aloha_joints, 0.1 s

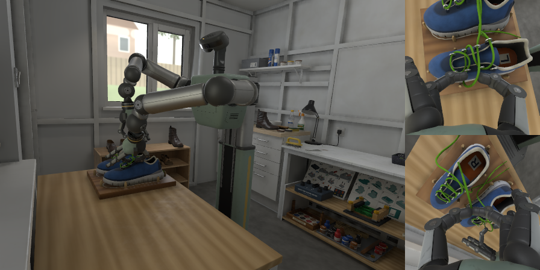R joints 120 26 -119 108 -65 26 31, 485 -114 980, -9 4 -100, -76 65 9, 0, tips 0 -9 130, 23 78 145, 0 6 132, -23 78 145. L joints 91 35 -103 95 -50 23 141, 525 25 907, -14 -57 -81, -97 25 -1, 15, tips 0 17 129, 23 -102 129, 0 -16 131, -23 -101 131. Torso joints 713. Base. Camera 876 1026 1216, -58 -80 -17, -82 58 5
[1.588, 0.613, -1.792, 1.662, -0.880, 0.408, 2.462, 0.12, 0.000, 0.017, 0.129, 0.023, -0.102, 0.129, 0.000, -0.016, 0.131, -0.023, -0.101, 0.131, 2.094, 0.449, -2.082, 1.888, -1.143, 0.451, 0.537, 0.00, 0.000, -0.009, 0.130, 0.023, 0.078, 0.145, 0.000, 0.006, 0.132, -0.023, 0.078, 0.145, 0.713, 0.000, 0.000, 0.000]

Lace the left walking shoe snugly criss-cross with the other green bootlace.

[1.588, 0.612, -1.793, 1.661, -0.880, 0.408, 2.461, 0.12, 0.000, 0.017, 0.129, 0.023, -0.103, 0.129, 0.000, -0.015, 0.131, -0.023, -0.103, 0.128, 2.120, 0.420, -2.131, 1.920, -1.200, 0.425, 0.454, 0.00, 0.000, 0.001, 0.123, 0.023, 0.079, 0.145, 0.000, -0.011, 0.121, -0.023, 0.079, 0.145, 0.713, 0.000, 0.000, 0.000]
